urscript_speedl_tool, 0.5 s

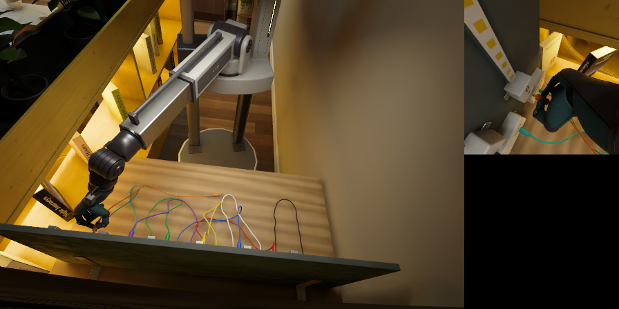R -340 743 227, 27 82 -50, -95 30 -1, 0, tips 19 38 103, 19 60 104, 7 32 69, -8 29 64, -17 31 56. Base. Camera 899, 8 81 58, 100 -9 0

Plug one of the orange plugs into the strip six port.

speedl(in_tool([0.025, 0.002, 0.012, 0.01, 0.00, -0.01]), a=5)
rq_move(255)
set_thumb([0.001, 0.002, -0.001])
set_index([0.000, -0.003, -0.003])
set_middle([0.000, 0.000, 0.000])
set_ring([0.000, 0.000, 0.000])
set_little([0.000, 0.000, 0.000])
set_base([0.000, 0.000, 0.000])
